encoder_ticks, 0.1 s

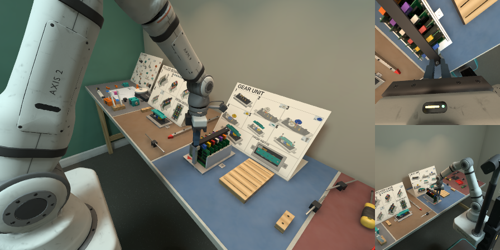R joints -10 24 115 0 42 -142, 522 80 130, 0 0 -100, -48 -87 0, 15. Torso joints 484. Base. Camera 171 -338 517, 51 70 -51, 82 -58 3
1938,2316,3354,2053,2524,436,15,484,0,0,2048

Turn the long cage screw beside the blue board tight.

1937,2315,3354,2048,2523,159,0,484,0,0,2048
